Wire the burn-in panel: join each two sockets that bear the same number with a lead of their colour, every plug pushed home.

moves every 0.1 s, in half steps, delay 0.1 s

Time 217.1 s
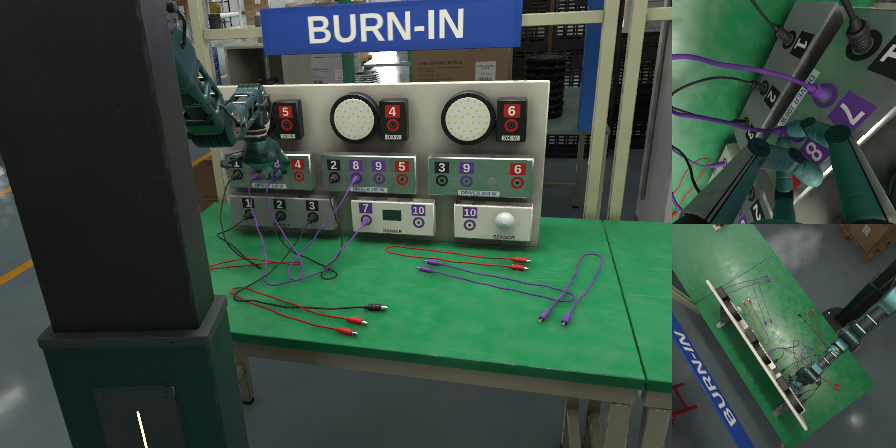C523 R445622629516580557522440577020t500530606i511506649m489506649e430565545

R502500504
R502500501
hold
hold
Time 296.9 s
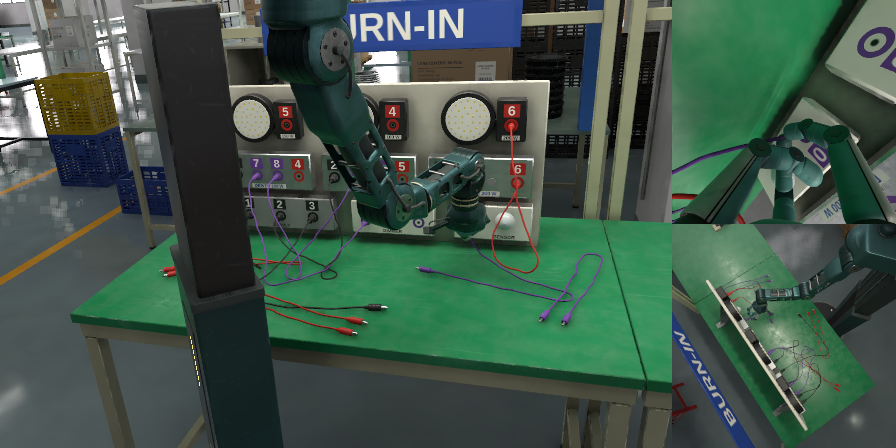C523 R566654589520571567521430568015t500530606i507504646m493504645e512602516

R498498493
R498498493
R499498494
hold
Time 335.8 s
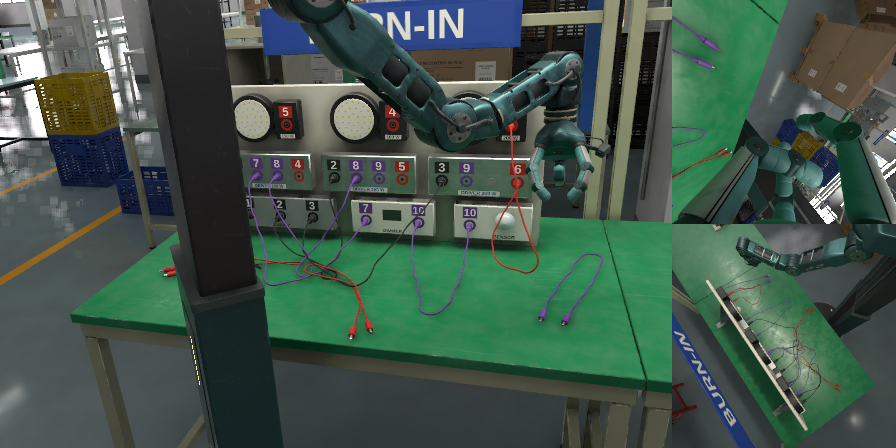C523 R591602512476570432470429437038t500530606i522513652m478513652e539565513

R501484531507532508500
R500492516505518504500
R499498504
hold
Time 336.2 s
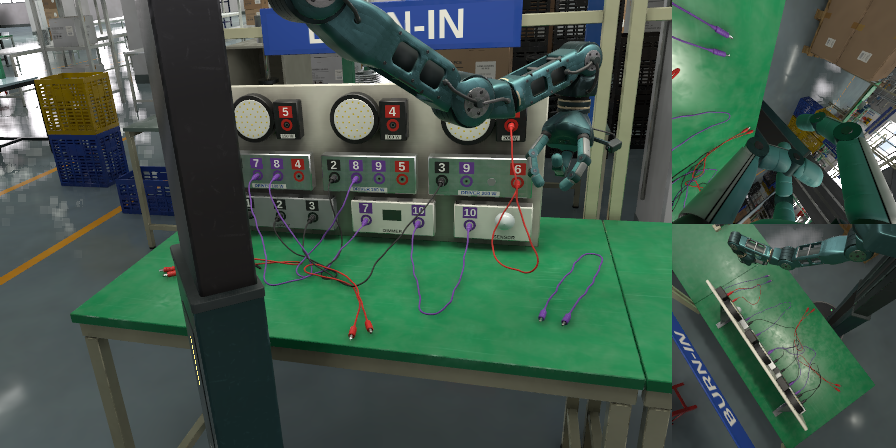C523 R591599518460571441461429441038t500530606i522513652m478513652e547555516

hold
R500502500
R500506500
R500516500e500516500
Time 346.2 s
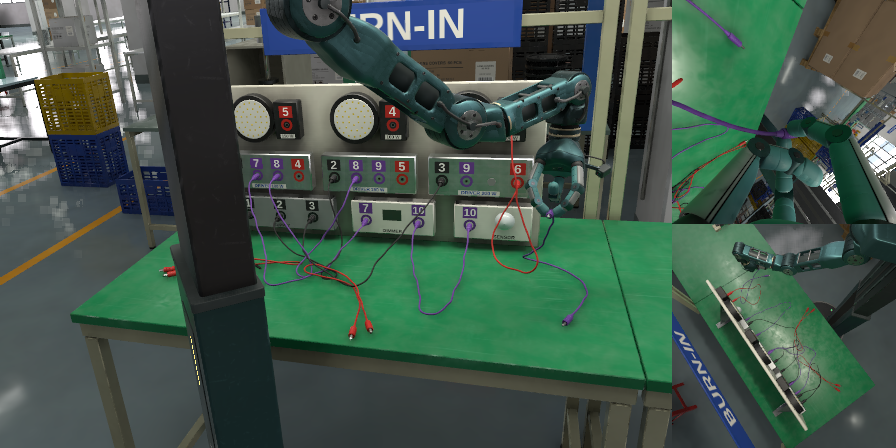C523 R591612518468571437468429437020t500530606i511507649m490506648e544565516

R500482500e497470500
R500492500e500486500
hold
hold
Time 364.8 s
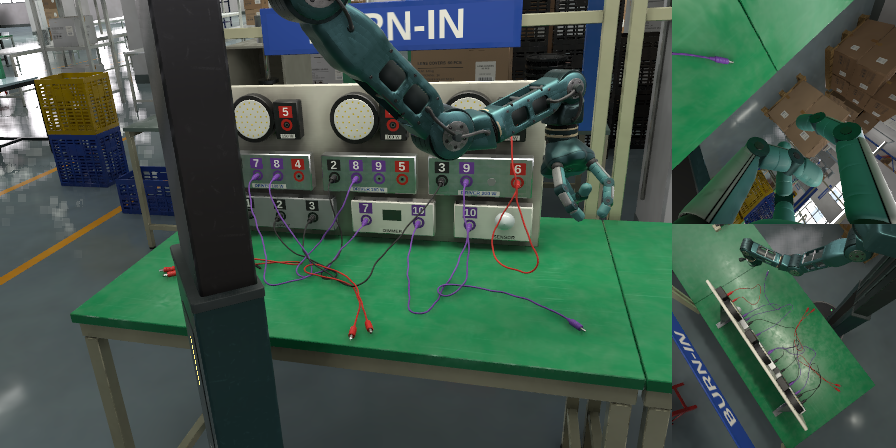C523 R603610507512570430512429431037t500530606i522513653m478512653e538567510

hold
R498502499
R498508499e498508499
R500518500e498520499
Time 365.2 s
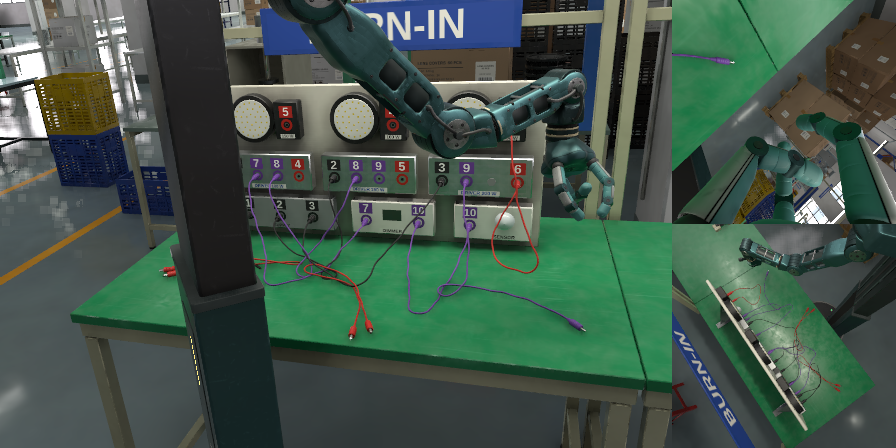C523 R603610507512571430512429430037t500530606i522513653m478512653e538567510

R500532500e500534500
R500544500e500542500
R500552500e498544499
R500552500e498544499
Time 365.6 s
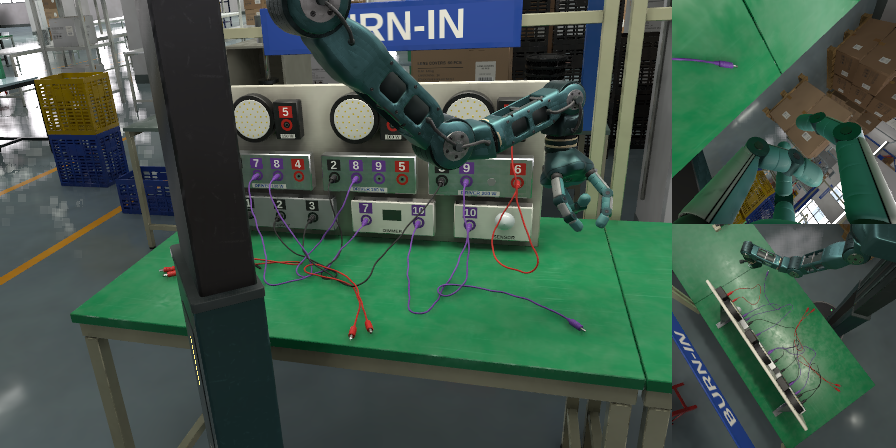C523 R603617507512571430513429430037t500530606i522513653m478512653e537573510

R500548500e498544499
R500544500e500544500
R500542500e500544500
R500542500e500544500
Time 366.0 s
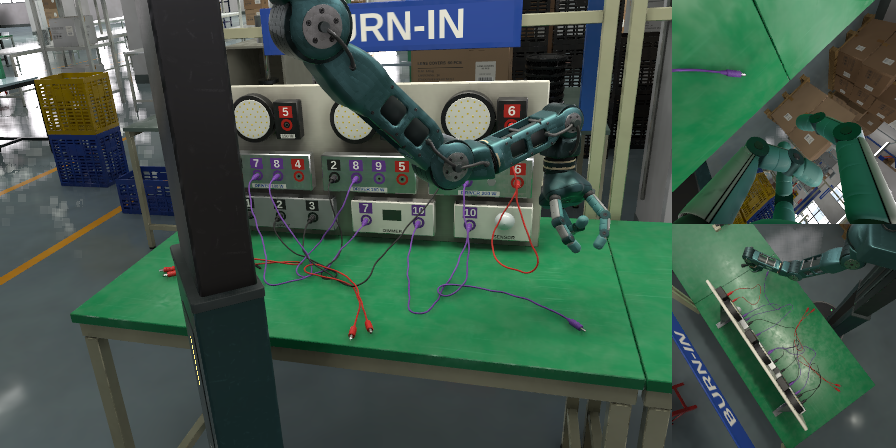C523 R603628507512571430513429431037t500530606i522513653m478512653e537585510

R500540500e500544500
R500542500e500544500
R500542500e500544500
R500544500e500544500
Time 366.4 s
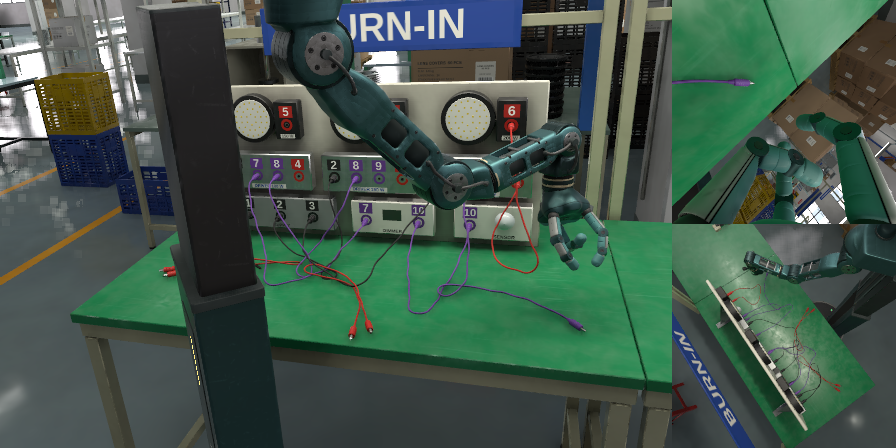C523 R603636507512571430513429430037t500530606i522513653m478512653e537592510

R500542500e500544500
R500540500e500544500
R500530500e502542501
R500518500e502526501
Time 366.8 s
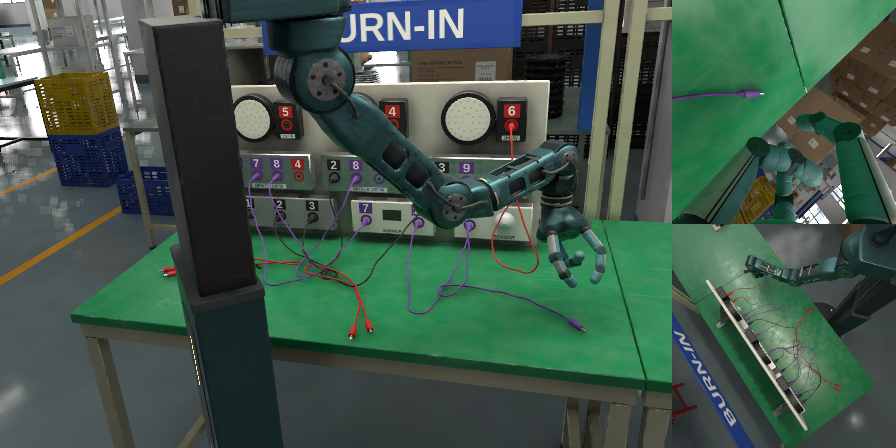C523 R603645507512571430513429431037t500530606i522513653m478512653e537601510

hold
hold
hold
hold
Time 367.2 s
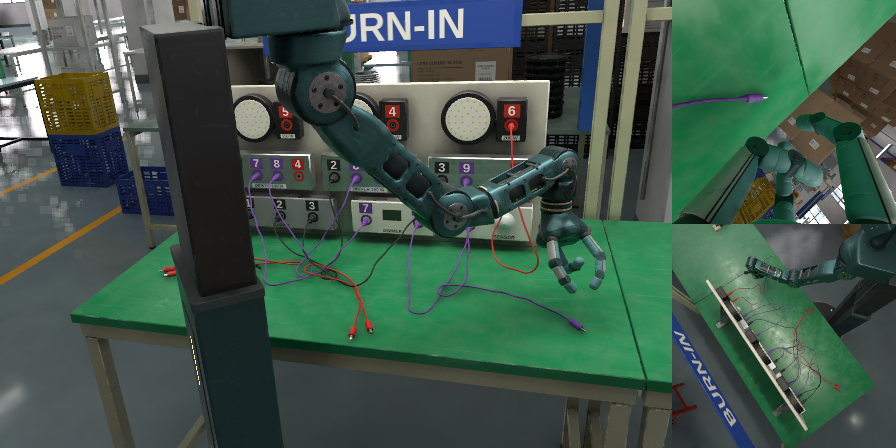C523 R603648507512571430513429430037t500530606i522513653m478512653e537604510

R500518500
R500534500
R500538500
R500534500
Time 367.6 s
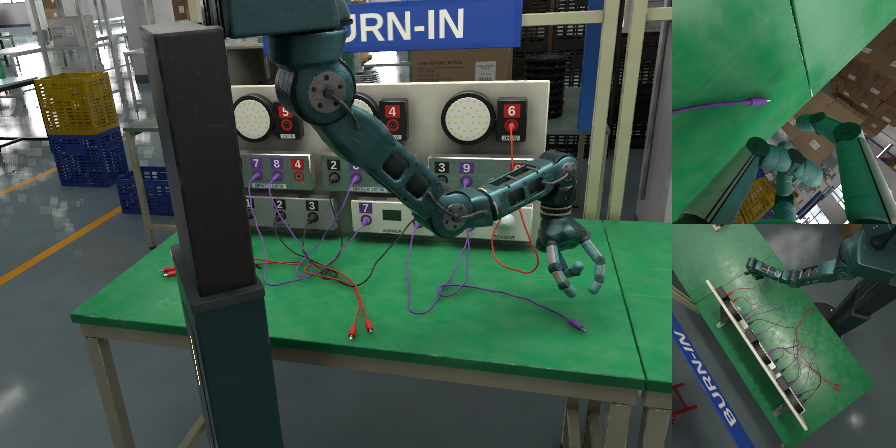C523 R603652507512571430513429431037t500530606i522513653m478512653e537605510

R500524500
R500514500
R500506500
hold
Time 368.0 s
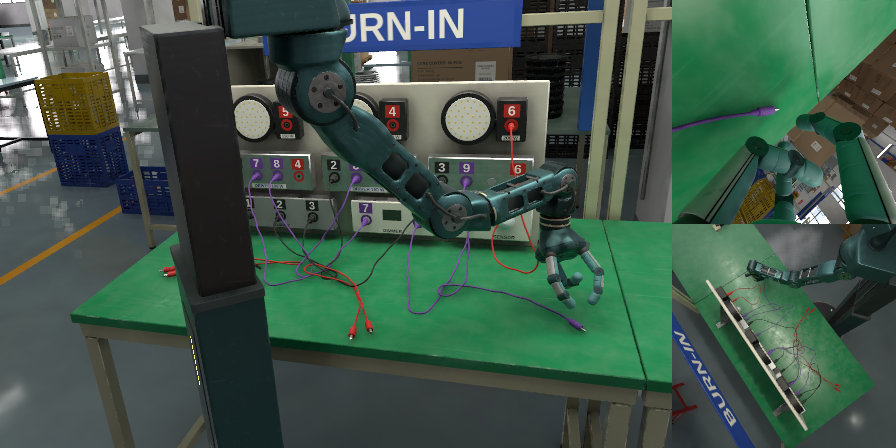C523 R603656507512571430513429431037t500530606i522513653m478512653e537605510

hold
hold
hold
R497514503500498500500
R496528505500496500500
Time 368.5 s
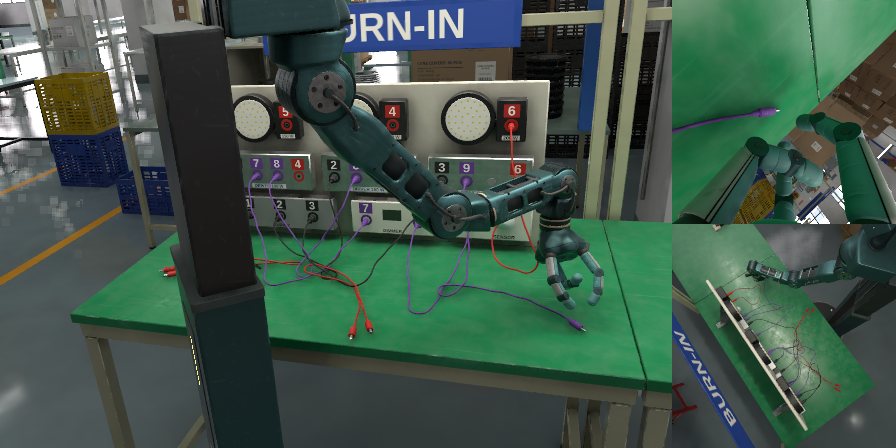C523 R603657507513571430513429430037t500530606i522513653m478512653e537605510

R493538505500496500500
R493540505500496500500
R496536505
R499528502
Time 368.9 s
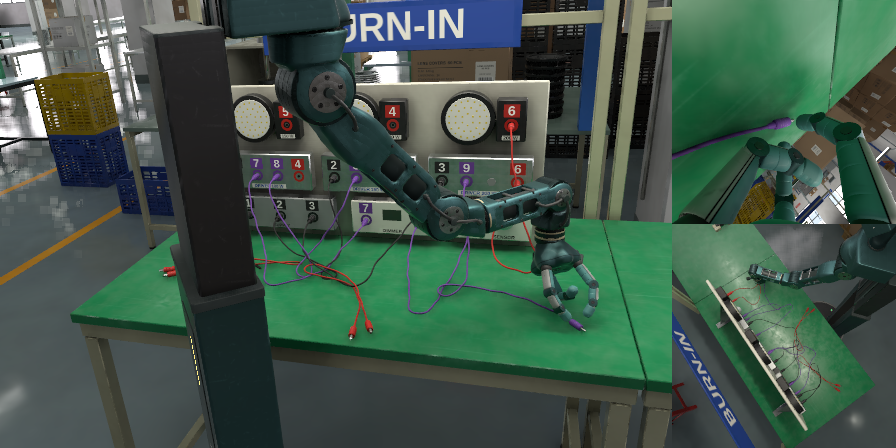C523 R601665508514570430515429431037t500530606i522513653m478512653e535606510

R502518501
R500510500
R500504500
hold
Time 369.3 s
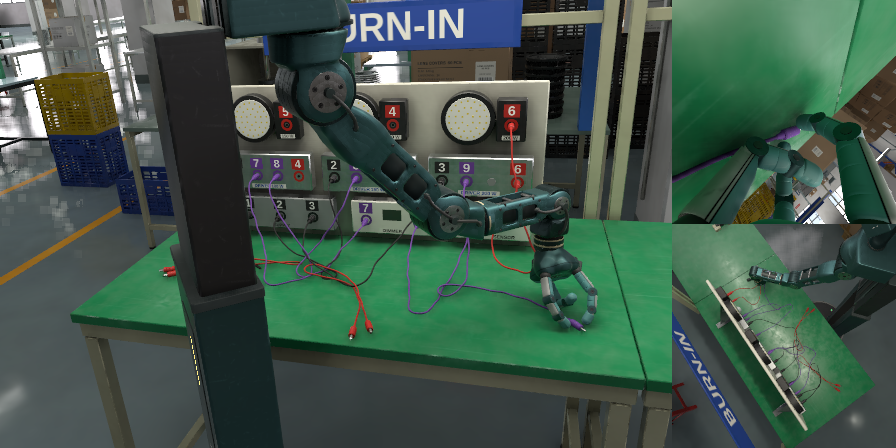C523 R601668508514571431515429431037t500530606i522513653m478512653e536606510

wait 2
Ri492495500m509495500
Ri481489492m520488490
Ri478487487m522487487
Ri478488486m522488486
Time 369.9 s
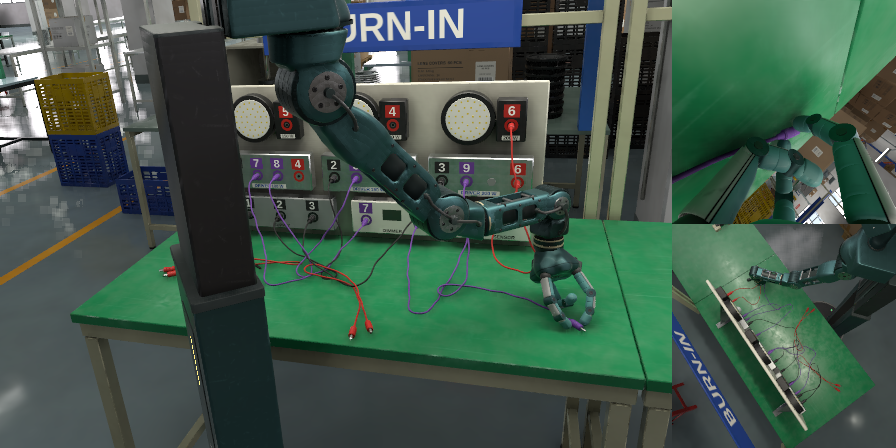C523 R602668508514571431515429431027t500530606i515509652m485509652e536606510

Ri479488485m520488484
Ri479488484
hold
hold
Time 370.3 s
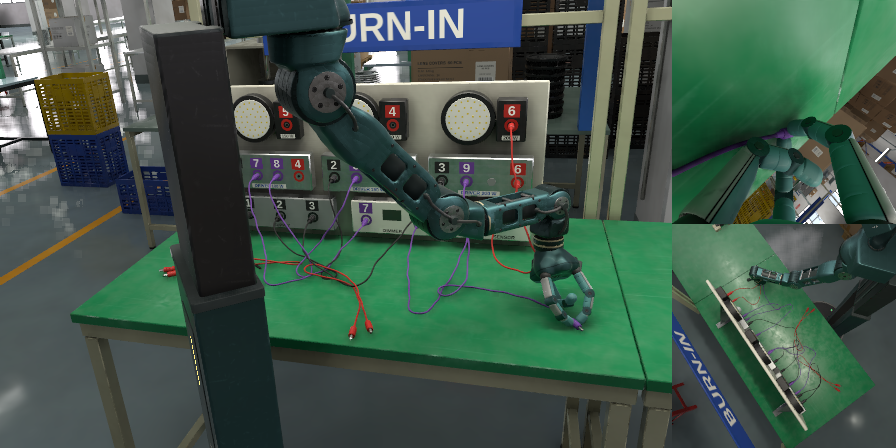C523 R601668508514571431515429431021t500530606i512507649m490506648e536606510

hold
hold
R500490500
R500474500
R500452500
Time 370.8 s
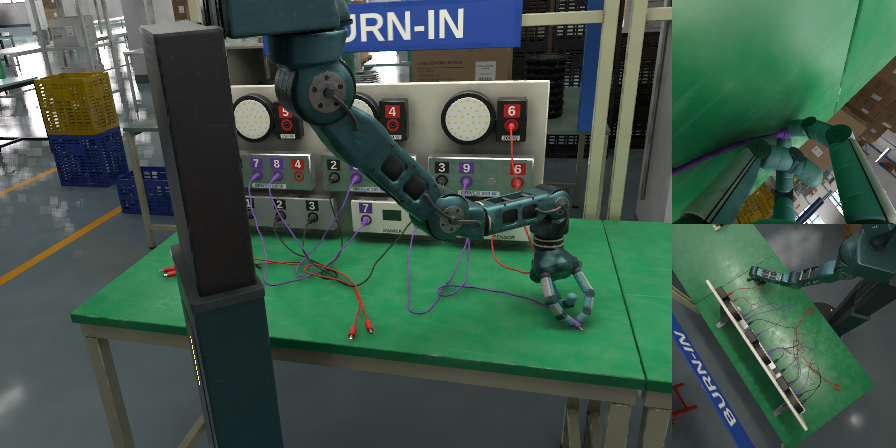C523 R601667508514571431515429431021t500530606i512507649m490506648e535606510

R500438500
R500456500
R500484500
hold
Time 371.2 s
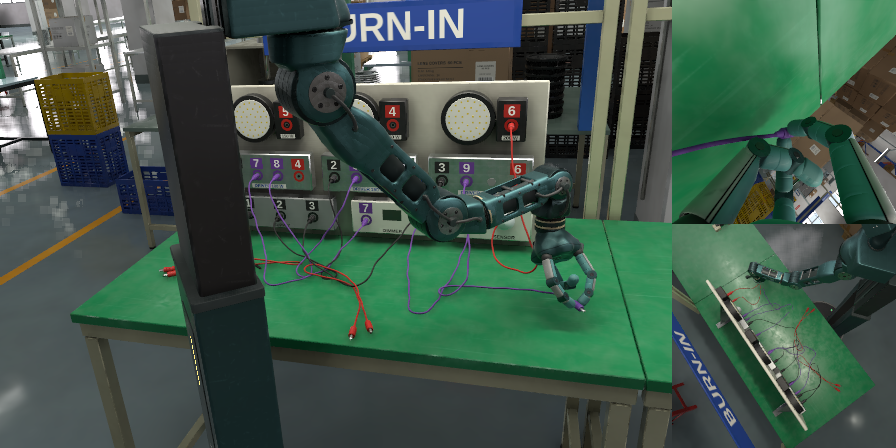C523 R601657508514571431515429431021t500530606i512507649m490506648e535606510

hold
hold
hold
R500496500
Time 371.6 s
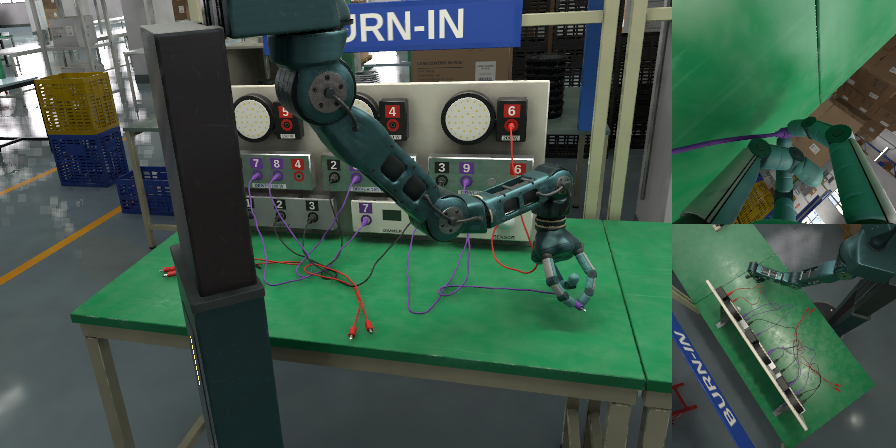C523 R602657508514571431515429431021t500530606i512507649m490506648e535606510

R500486500e498490499
R500474500e498474499
R500462500e498462499
R498452499e500458500
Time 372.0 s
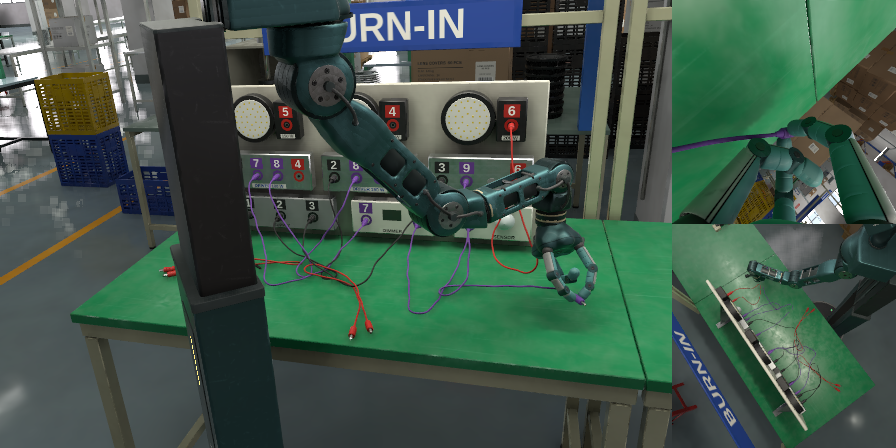C523 R602653508514571431515429431021t500530606i512507649m490506648e535604510

R500448500e500458500
R500454500e500460500
R500462500e498462499
R500462500e498460499
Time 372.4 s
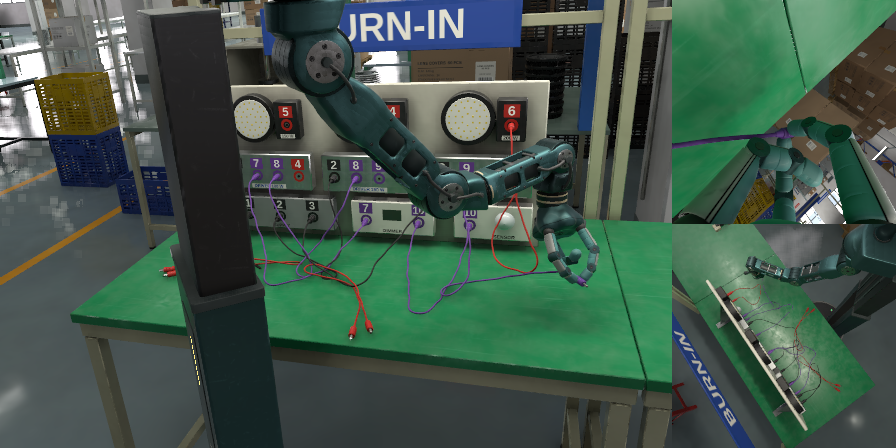C523 R601643508514571431515429431020t500530606i512507649m490506648e535595510

R500460500e498460499
R500462500e500460500
R500462500e500460500
R500460500e500460500
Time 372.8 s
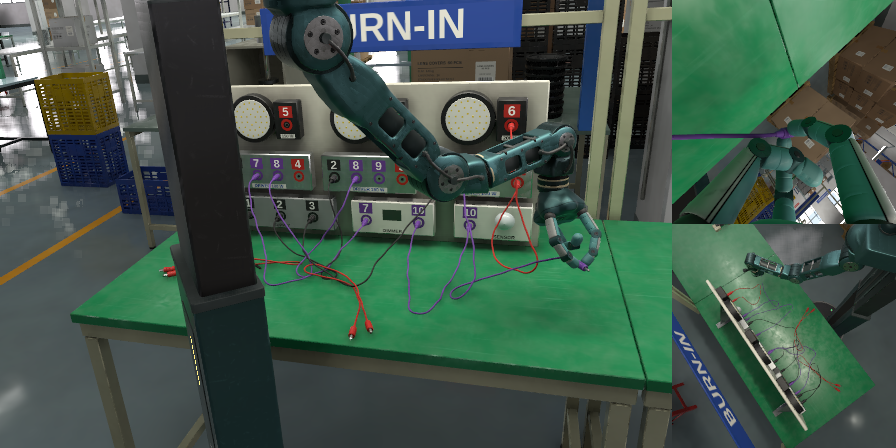C523 R601634508514571431515429431021t500530606i512507649m490506648e535584510

R500460500e498460499
R500458500e498460499
R500460500e498460499
R500462500e500460500
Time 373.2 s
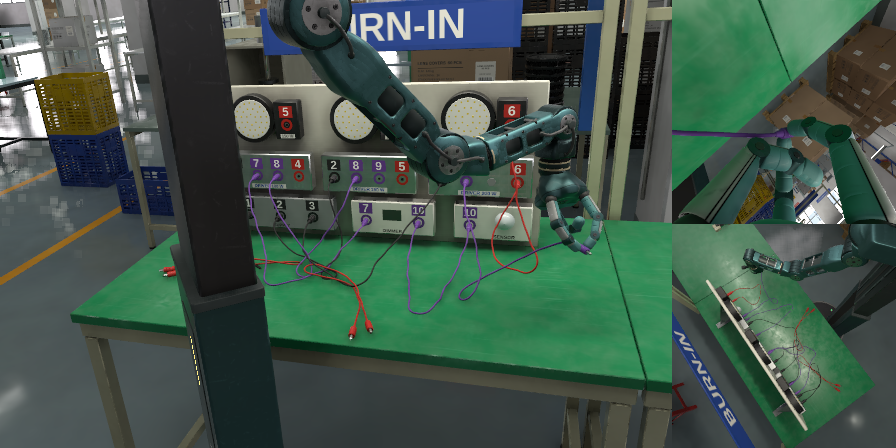C523 R602626508514571431515429431021t500530606i512507649m490506648e535578510

R500466500e498460499
R500474500e498462499
Re498478499
hold
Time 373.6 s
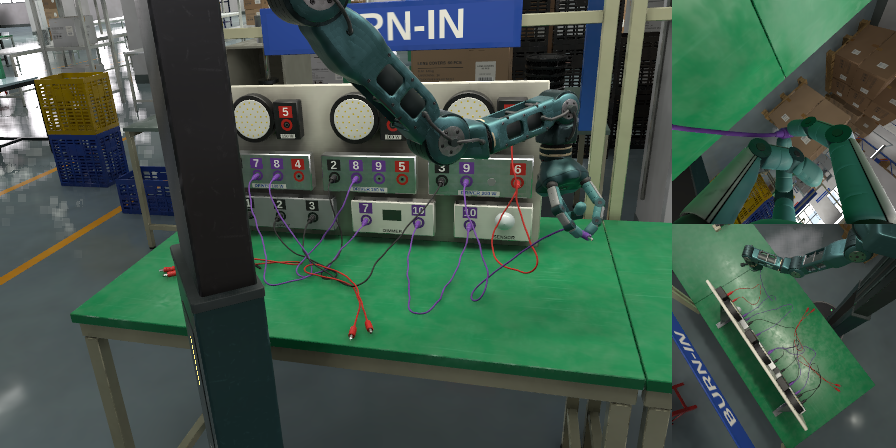C523 R602619508514571431515429431020t500530606i512507649m490506648e535570510

hold
hold
hold
R478488490489490494500
R452478477476480488500
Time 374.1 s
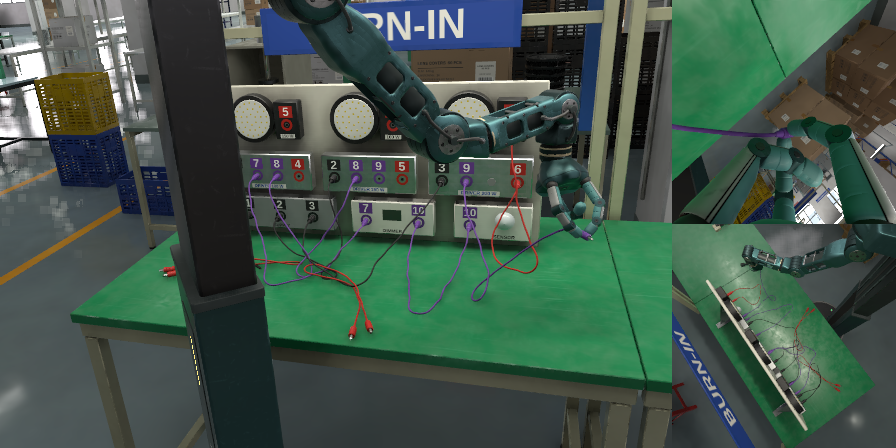C523 R601620508514571431515429431021t500530606i512507649m490506648e535569510

R426472464464470484500
R413464456458466479500
R407460456458462476500
R409458463459460475500
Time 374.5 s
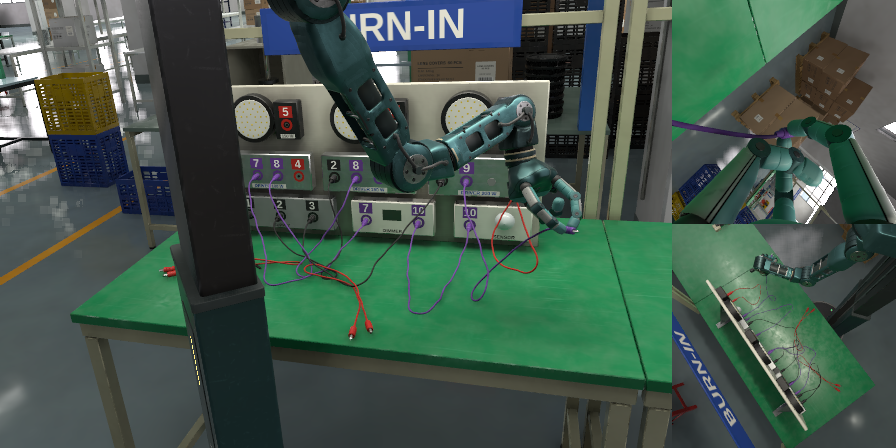C523 R586612500540548422517412455020t500530606i512507649m490506648e507585503

R414452485462456474500
R420444513466452478500
R434442544474452484500
R448442568479456491500
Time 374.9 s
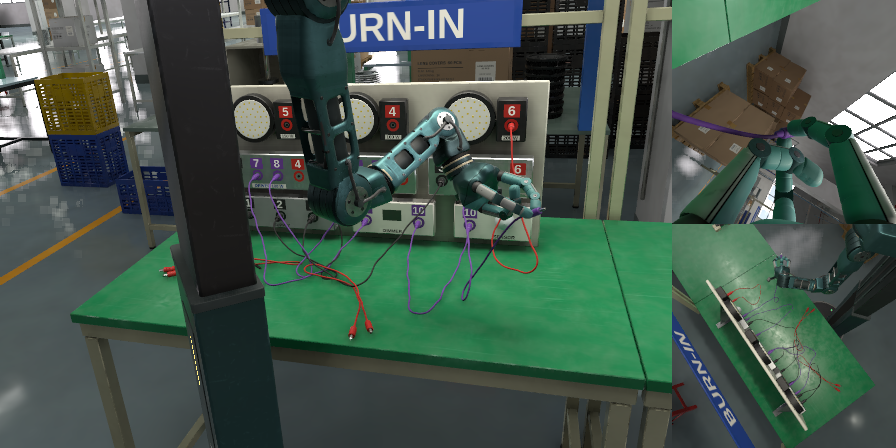C523 R570601500571520432512402483021t500530606i512507649m490506648e485589490

R458444581482458493500
R462446585484460495500
R462446585487460494500
R464444584488460493500
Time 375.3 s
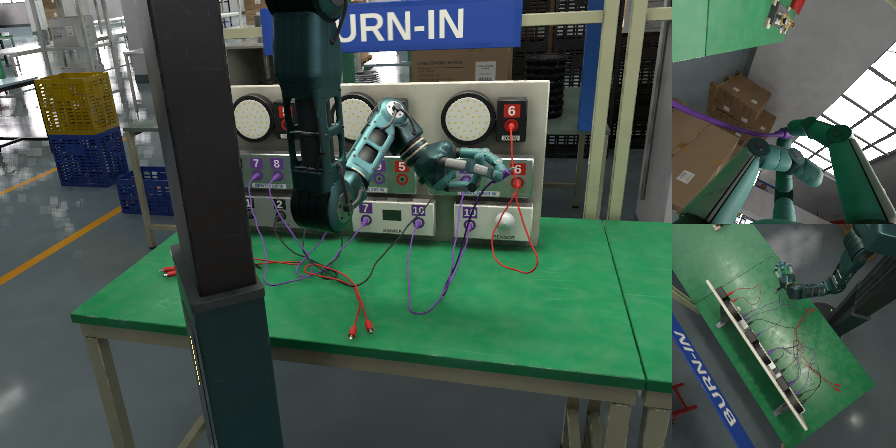C523 R562590515587510452510401497021t500530606i512507649m490506648e483589488

R464444584488462493500
R464446584489462491500
R461452584491458492500
R458462587493454497500
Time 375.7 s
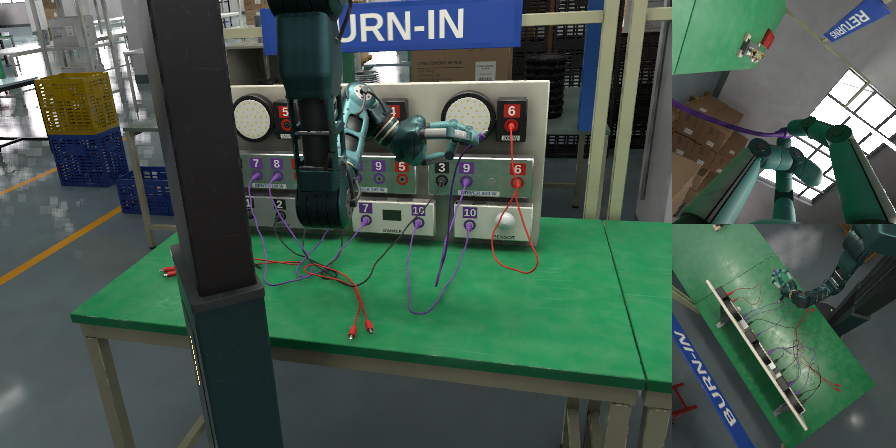C523 R554578533598503478504400507020t500530606i512507649m490506648e484589490

R452488585495450506500
R445514579497446516500
R442540569497446523500
R446558561495448529500
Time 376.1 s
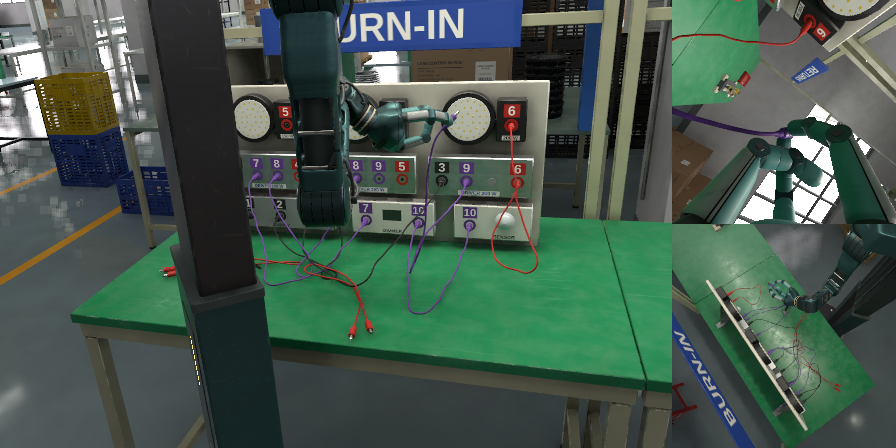C523 R542576554598509519506401513021t500530606i512507649m490506648e484589489

R447566557491450534500
R447568557488450534500
R448568558485450532500
R450568560483450530500
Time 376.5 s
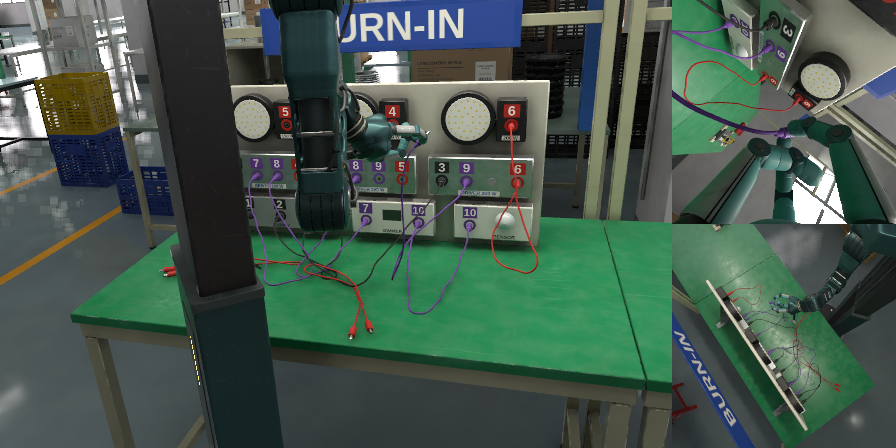C523 R532589566583529547520405523020t500530606i512507649m490506648e484589487

R450566560482450529500
R448566561480450528500
R452568564476450527500
R455566566474454523500
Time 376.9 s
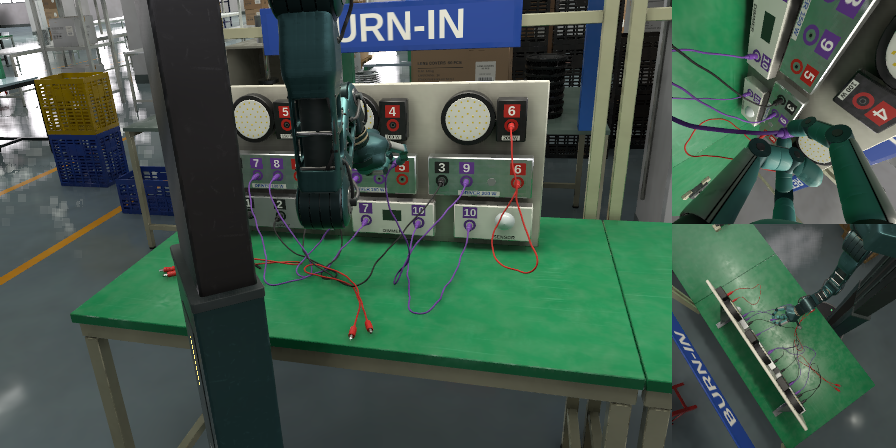C523 R518606581549554568527416547021t500530606i512507649m490506648e485589494

R463556568478460518500
R473544568482468513500
R490528561487480510500
R502512552493490505500
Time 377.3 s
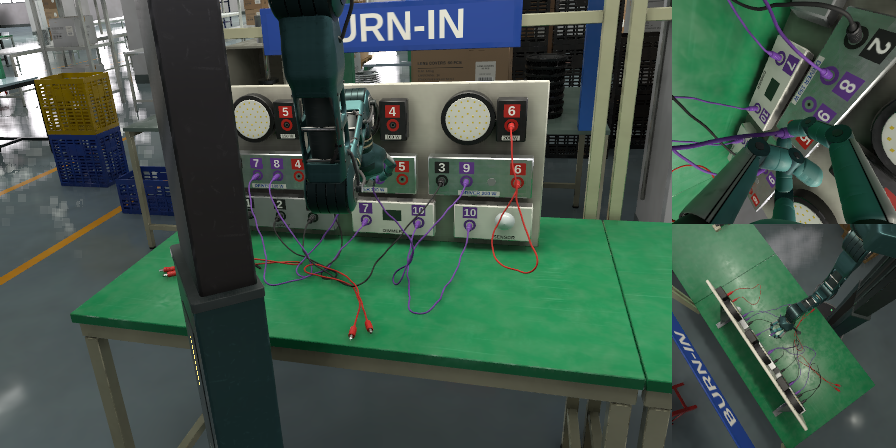C523 R511617594525568569522427565021t500530606i512507649m490506648e487588505

R507502536
R507500521
R504500508500500500500
hold
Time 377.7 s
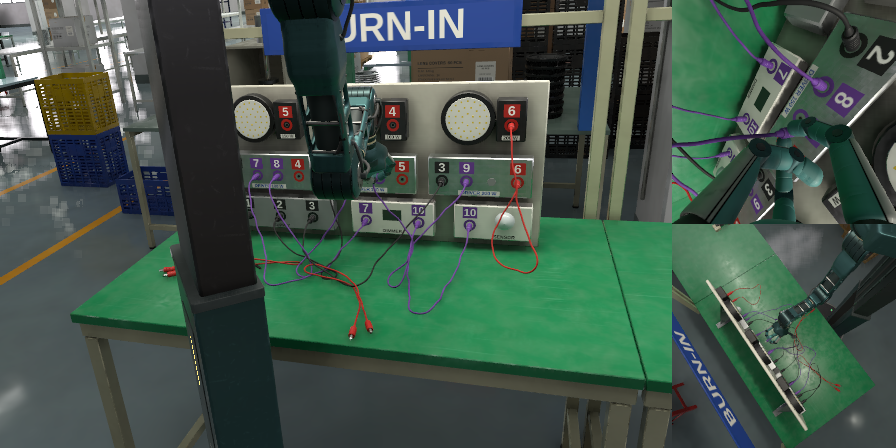C523 R512619602520571568520429568021t500530606i512507649m490506648e490585514

hold
hold
hold
R499506504497500500500
R498514512494498501500
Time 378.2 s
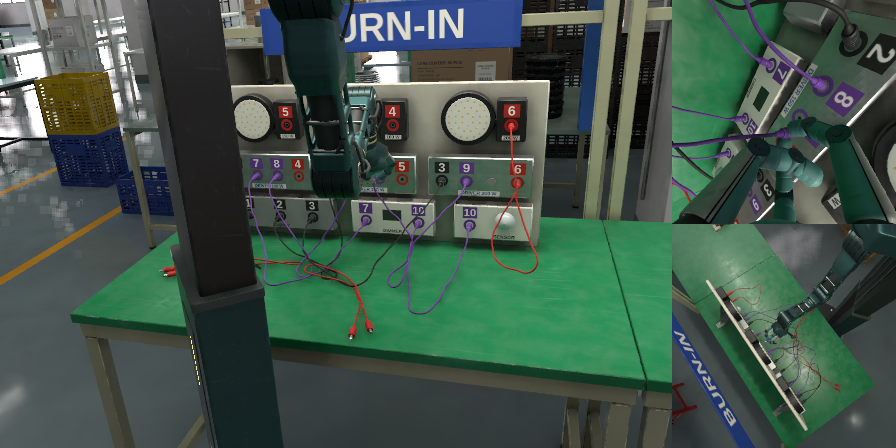C523 R512619603520571567520430568021t500530606i512507649m490506648e490585515

R499518514493498502500
R500516513495498503500
R500512510496500502500
R498508506497500500500
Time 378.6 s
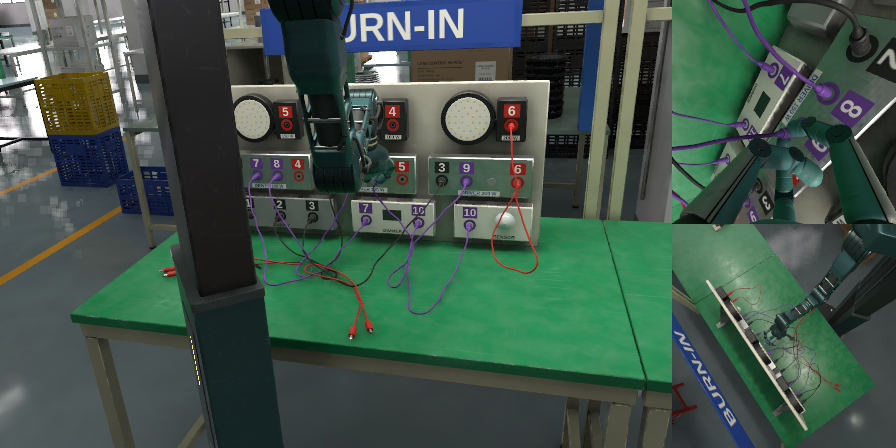C523 R511622605518574565521433571020t500530606i512507649m490506648e490584518

R499502504
R502500504
R503500505
R502500507
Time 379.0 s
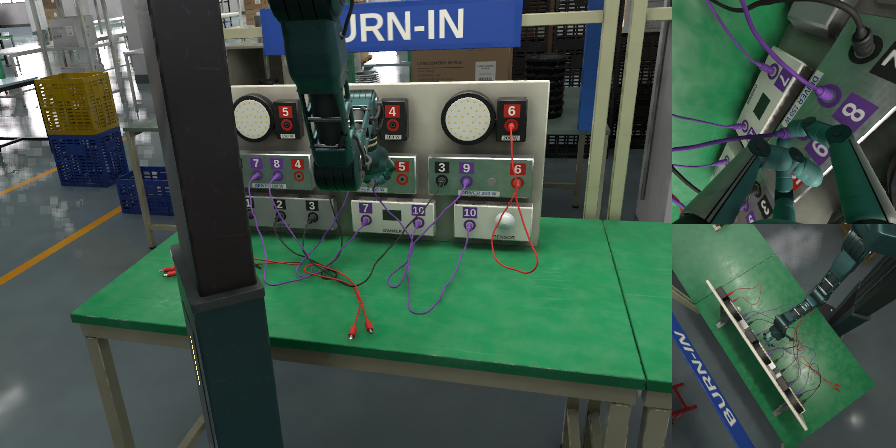C523 R512623607518574564520433572021t500530606i512507649m490506648e491583520

R501500508
R501500508
R502500507
R502498507
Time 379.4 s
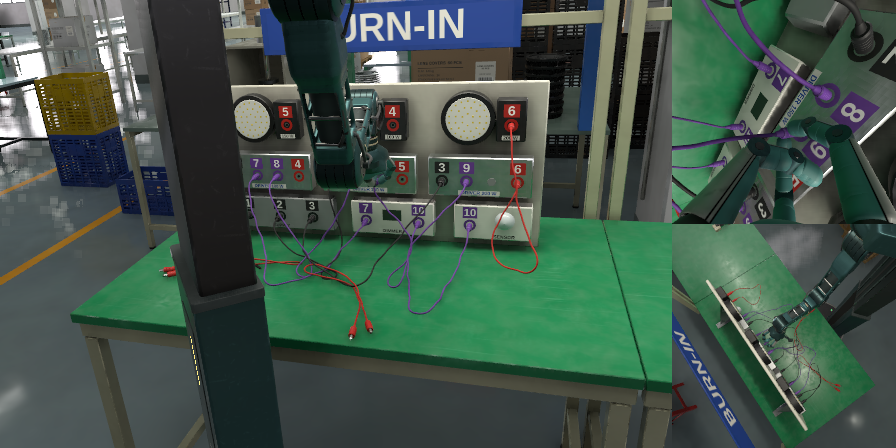C523 R512623608518575564521433572020t500530606i512507649m490506648e491583521

R502498507
R502500507
hold
R503500505500500500500
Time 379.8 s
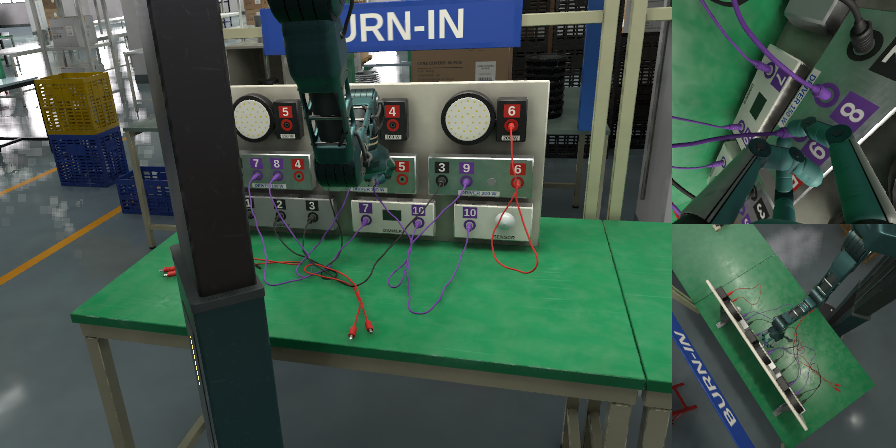C523 R512623609518575564521434572020t500530606i512507649m490506648e491582522

hold
hold
hold
R502498507499500502500
R504496508496498502500
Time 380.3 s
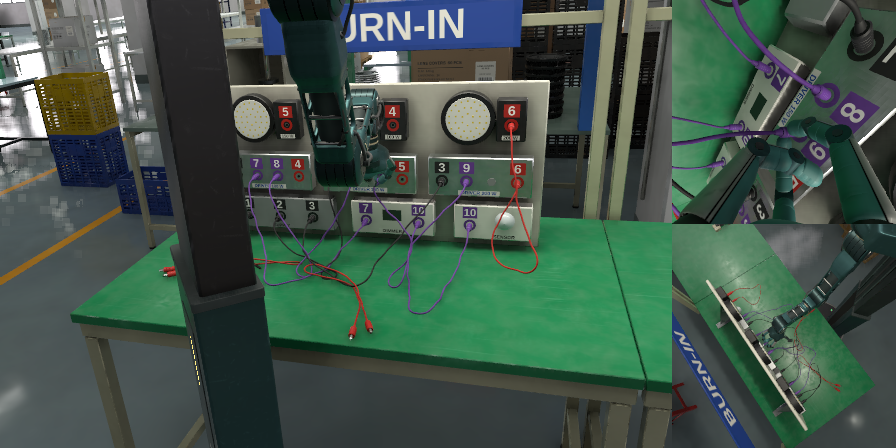C523 R512623609517575563521434573020t500530606i512507649m490506648e491582522

R504498511
R504500514
R504498514500500500500
hold
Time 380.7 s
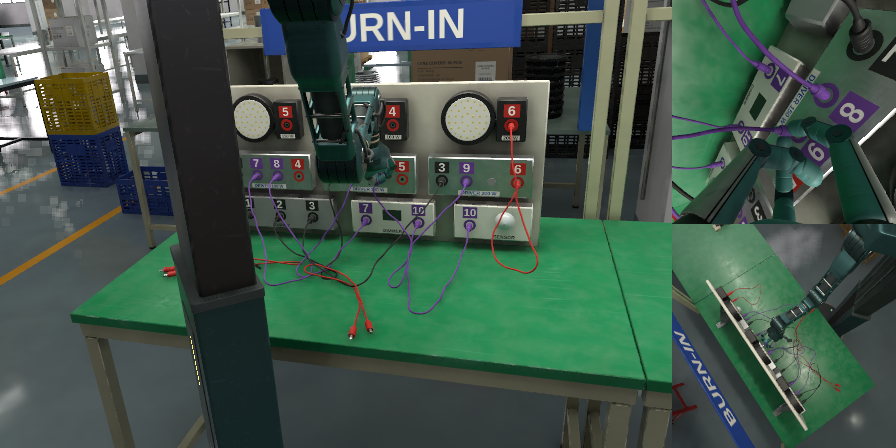C523 R512623610516576562520435574018t500530606i511506649m492505647e492581524

R502504501
R500504497
R499502494
R498500493
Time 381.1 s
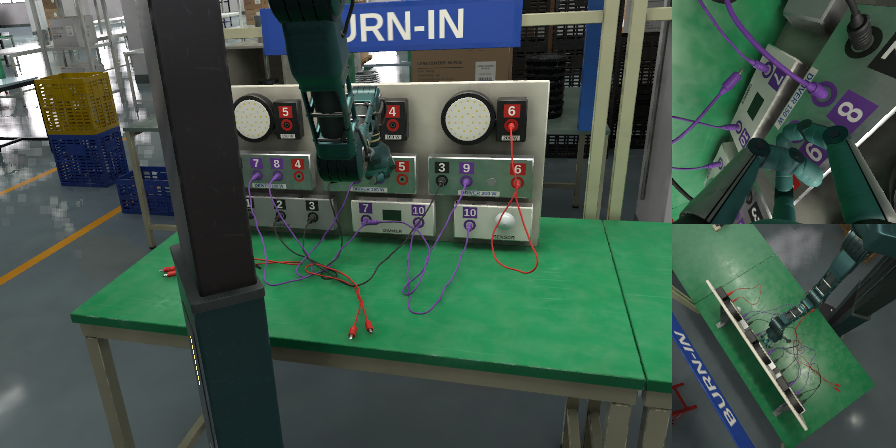C523 R512623610516577562520436574012t500530606i506504645m496502644e492581525

hold
hold
hold
hold
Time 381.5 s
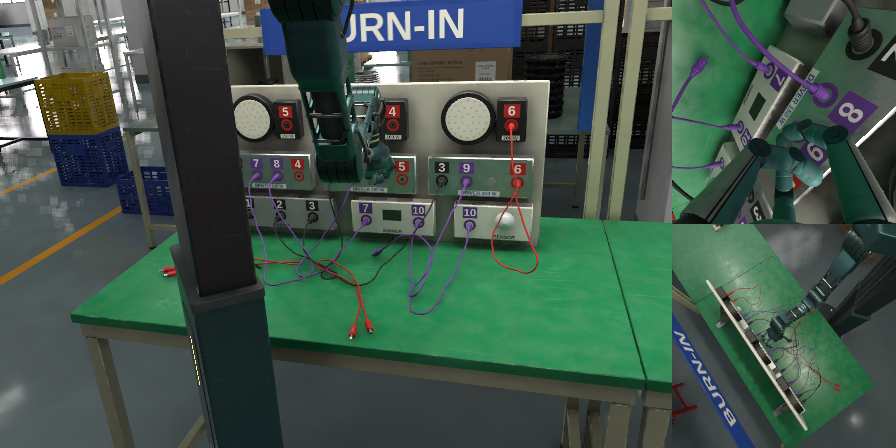C523 R512623610516577562520436574012t500530606i506504645m496502644e492581524

hold
Ri516509507m484509509
Rm482510509
hold
hold
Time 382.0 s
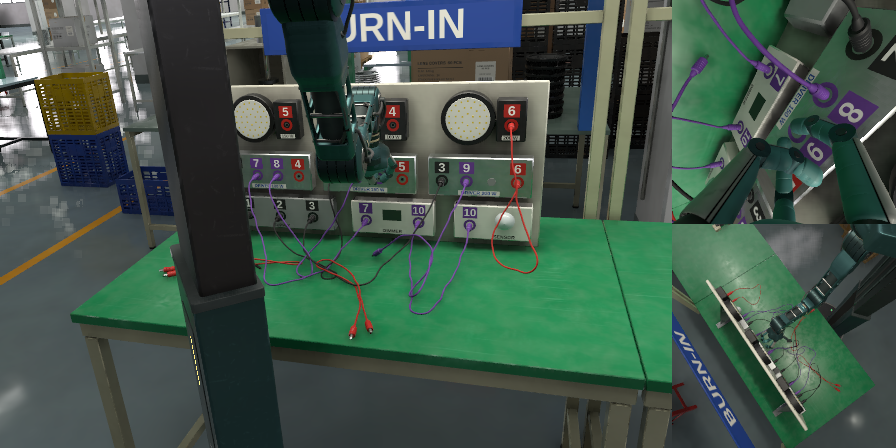C523 R512623610516577562520436574031t500530606i518510651m483510651e492581524

hold
hold
hold
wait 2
R495482481507500498500
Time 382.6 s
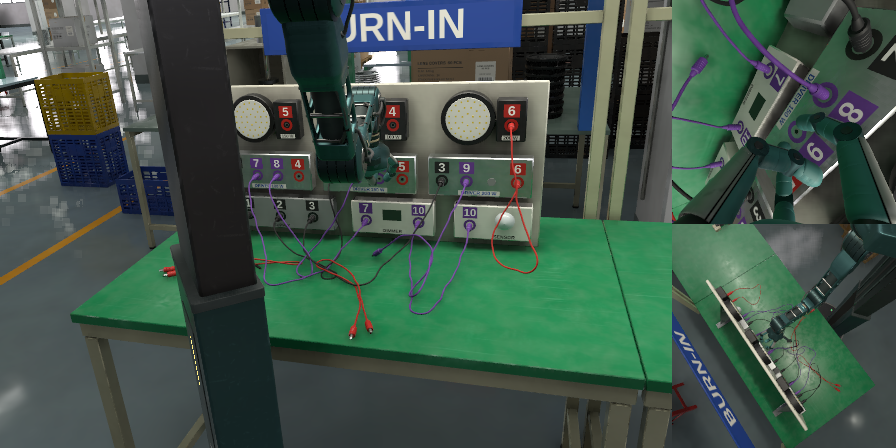C523 R512623610516577562520436574037t500530606i522513652m478513653e492581524

R490464458517500495500
R481460431522500495500
R476466409522498495500
R481480395513486493500
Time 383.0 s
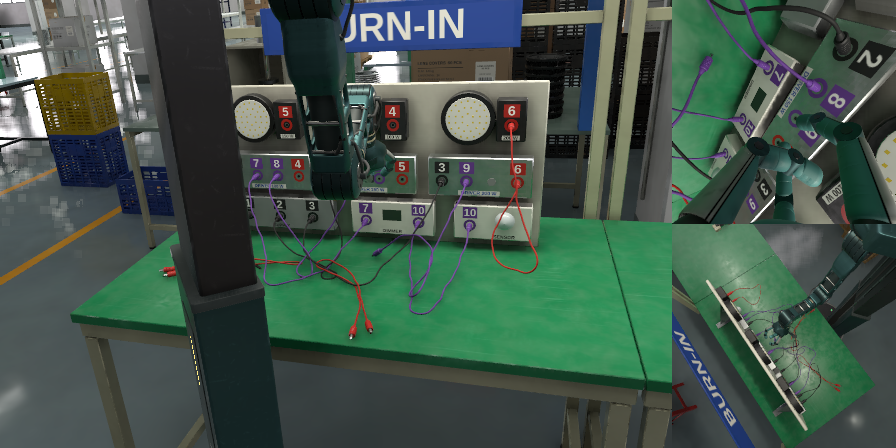C523 R509615597518567572518426565037t500530606i522513652m478513653e488587507

R491496396503472493500
R504514408494458495500
R512526428488448496500
R518540465490442497500
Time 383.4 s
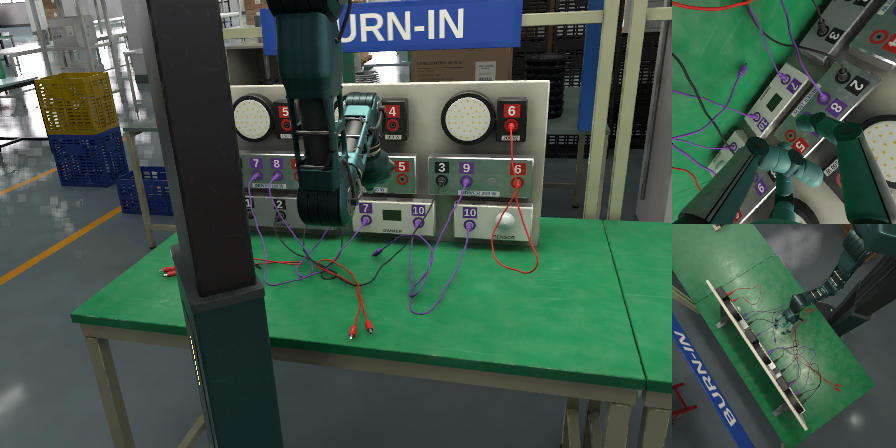C523 R508616579504567574500426567037t500530606i522513652m478513653e485589492

R519552502494438498500
R520560536496436499500
R519564553496438502500
R517562559496442502500
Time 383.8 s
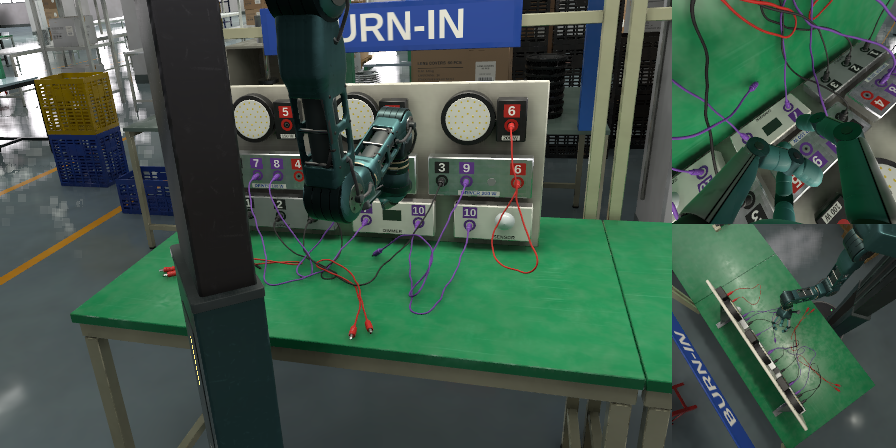C523 R511629582468570564466429561037t500530606i522513652m478513653e491588500

R516556557496448502500
R512546546497458500500
R509534533497468500500
R502520517497482500500
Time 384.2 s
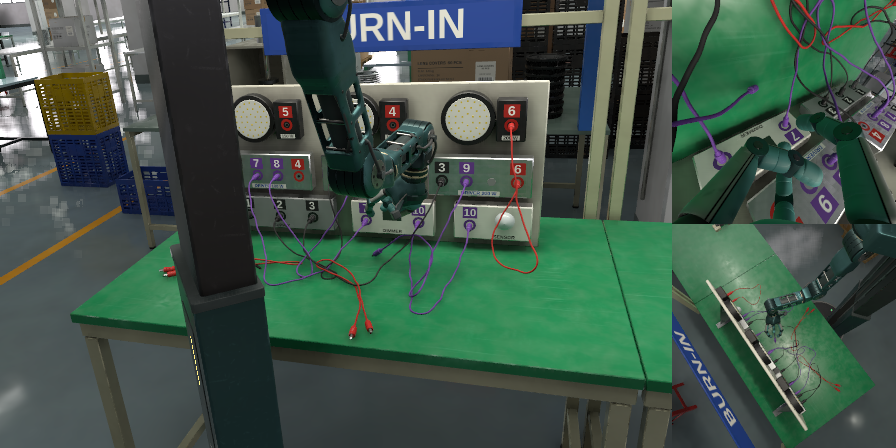C523 R513639591450570550450429550037t500530606i522513652m478513653e499585513

R501506506500494500500
hold
hold
hold
